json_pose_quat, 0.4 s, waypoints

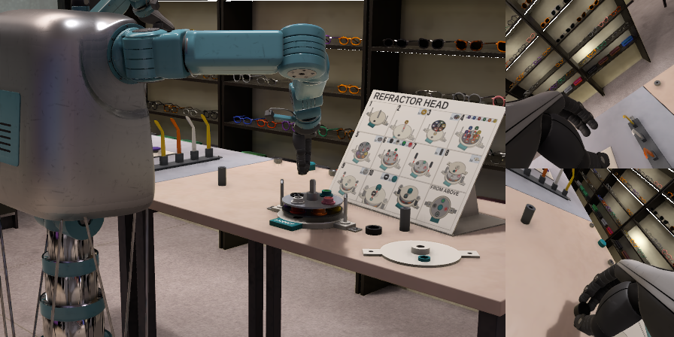R 525 -235 944, 1 0 -100, 80 60 0, 15, tips 15 31 124, 24 61 125, 6 61 125. L 550 346 1195, 0 0 -100, -98 -18 0, 36, tips 15 -21 125, 24 -72 125, 6 -73 125. Base. Camera -881 -1486 1340, 69 70 -21, 71 -70 0
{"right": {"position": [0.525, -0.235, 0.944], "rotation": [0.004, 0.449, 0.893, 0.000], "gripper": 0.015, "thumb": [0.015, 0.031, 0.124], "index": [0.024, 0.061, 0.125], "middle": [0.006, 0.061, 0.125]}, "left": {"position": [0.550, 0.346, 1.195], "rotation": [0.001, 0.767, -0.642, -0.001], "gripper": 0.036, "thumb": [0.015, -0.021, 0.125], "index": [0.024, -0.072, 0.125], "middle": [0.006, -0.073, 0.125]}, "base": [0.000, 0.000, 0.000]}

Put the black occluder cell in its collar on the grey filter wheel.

{"right": {"position": [0.452, -0.290, 0.982], "rotation": [0.002, 0.381, 0.925, -0.001], "gripper": 0.000, "thumb": [0.016, 0.041, 0.122], "index": [0.023, 0.056, 0.123], "middle": [0.006, 0.057, 0.124]}, "left": {"position": [0.550, 0.347, 1.195], "rotation": [0.001, 0.767, -0.641, -0.001], "index": [0.024, -0.073, 0.125], "middle": [0.006, -0.072, 0.125]}}
